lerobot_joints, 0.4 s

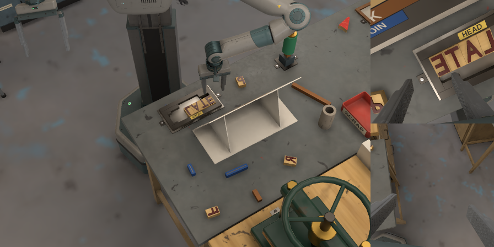R joints -9 129 34 135 -75 56 -124, 489 -277 1400, 52 9 -85, 18 -98 0, 128. L joints 63 66 -104 140 -125 75 -87, 317 300 933, -5 -2 -100, 22 -97 0, 70. Torso joints 883. Base. Camera 1621 287 2682, -54 -5 -84, -2 100 -5
{"right_j1.pos": -8.7, "right_j2.pos": 129.0, "right_j3.pos": 34.0, "right_j4.pos": 135.1, "right_j5.pos": -74.8, "right_j6.pos": 56.0, "right_j7.pos": -123.8, "right_grip.pos": 100, "left_j1.pos": 62.9, "left_j2.pos": 65.6, "left_j3.pos": -104.1, "left_j4.pos": 139.9, "left_j5.pos": -125.3, "left_j6.pos": 74.8, "left_j7.pos": -86.9, "left_grip.pos": 55, "t1.pos": 883.2, "forward.pos": 0.0, "left.pos": 0.0, "turn_left.pos": 0.0}

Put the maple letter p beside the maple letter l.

{"right_j1.pos": -8.7, "right_j2.pos": 129.1, "right_j3.pos": 34.0, "right_j4.pos": 135.1, "right_j5.pos": -74.9, "right_j6.pos": 55.9, "right_j7.pos": -123.7, "right_grip.pos": 100, "left_j1.pos": 56.2, "left_j2.pos": 76.7, "left_j3.pos": -100.1, "left_j4.pos": 141.1, "left_j5.pos": -126.2, "left_j6.pos": 68.3, "left_j7.pos": -59.4, "left_grip.pos": 55, "t1.pos": 883.2, "forward.pos": 0.0, "left.pos": -0.2, "turn_left.pos": 0.0}
